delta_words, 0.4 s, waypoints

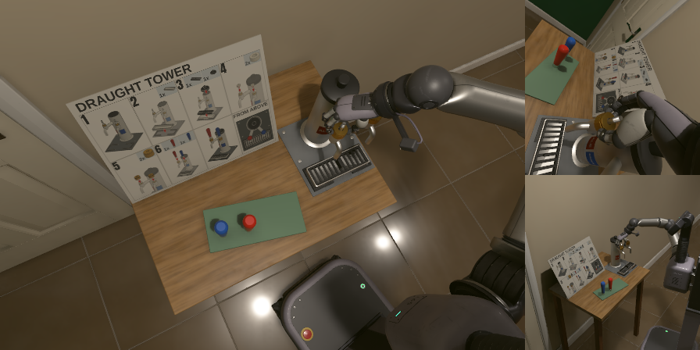R 210 642 315, 2 100 0, -98 2 20, 25, tips 12 21 104, 20 58 105, 5 59 105, -8 34 53. Base. Camera 1668, 6 95 31, 100 -7 0

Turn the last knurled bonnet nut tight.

R left 1 tipaway 1 cw 59 close 14t503513497i499492498m500492497r500500497
